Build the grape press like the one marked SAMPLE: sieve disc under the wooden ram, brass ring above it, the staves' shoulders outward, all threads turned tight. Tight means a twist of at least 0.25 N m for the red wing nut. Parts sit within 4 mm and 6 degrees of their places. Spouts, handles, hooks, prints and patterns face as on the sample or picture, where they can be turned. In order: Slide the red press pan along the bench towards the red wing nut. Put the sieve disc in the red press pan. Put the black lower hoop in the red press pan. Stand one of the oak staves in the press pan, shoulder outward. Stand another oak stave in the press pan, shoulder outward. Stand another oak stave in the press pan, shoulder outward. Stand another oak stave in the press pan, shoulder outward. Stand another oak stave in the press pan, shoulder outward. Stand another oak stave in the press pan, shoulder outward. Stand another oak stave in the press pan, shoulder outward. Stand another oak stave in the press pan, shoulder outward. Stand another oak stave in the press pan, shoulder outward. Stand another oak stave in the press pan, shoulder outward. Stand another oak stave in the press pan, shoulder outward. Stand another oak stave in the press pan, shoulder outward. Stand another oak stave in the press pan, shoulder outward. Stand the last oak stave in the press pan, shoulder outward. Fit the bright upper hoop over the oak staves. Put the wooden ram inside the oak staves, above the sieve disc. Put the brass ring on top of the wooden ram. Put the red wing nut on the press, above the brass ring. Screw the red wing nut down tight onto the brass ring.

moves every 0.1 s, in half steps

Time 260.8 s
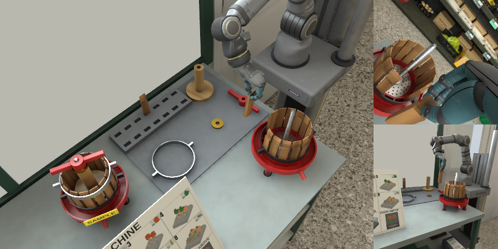C553 R537693417500600501571501429002t512530604i520545605m505544605e570635488

R536494474499426499500
R536498474499426499500
R536502474500428500500
R539512471500432500500
R536524471500440500500
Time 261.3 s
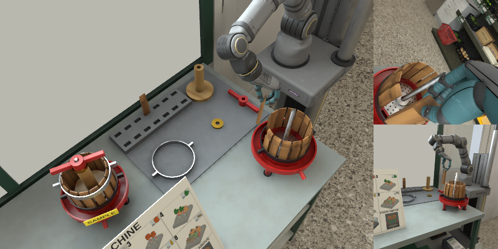C553 R545693411500600500597500476002t512530604i520545605m505544605e564641478

R526546472501460499500
R516558479
R506548489500496500500
R502526496
hold
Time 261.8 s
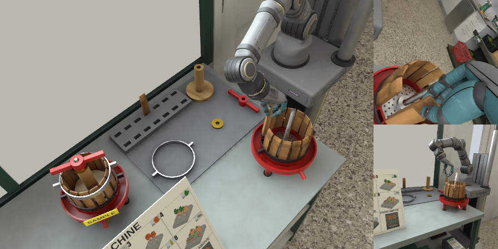C553 R549702407500600500600500494002t512530604i520545605m505544605e562646472

hold
hold
R499500496499496496500
R500502492499490493500
R499510490499490493500
R499518493
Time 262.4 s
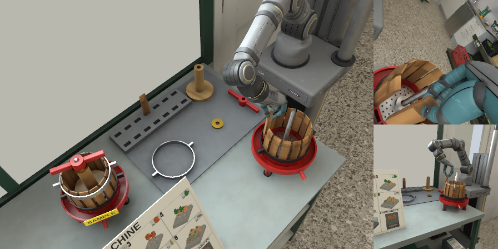C553 R549703406503600500600497498002t512530604i520545605m505544605e560647470

R497524497
R496526498
R493524498
R492522500
hold
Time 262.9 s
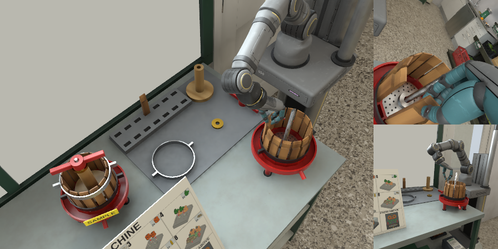C553 R549709405503600500600497498002t512530604i520545605m505544605e559649469

R496506501
hold
hold
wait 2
R499502501
R497504500
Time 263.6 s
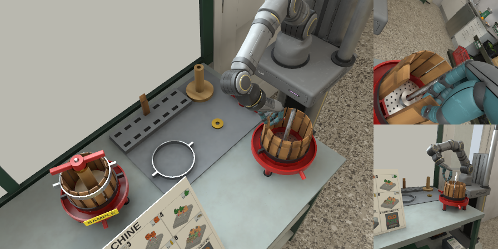C553 R548710405503600500600497498002t512530604i520545605m505544605e559649469

R497508500
R499510499
R500512500
R501514501t500508498m500493496
R500514503
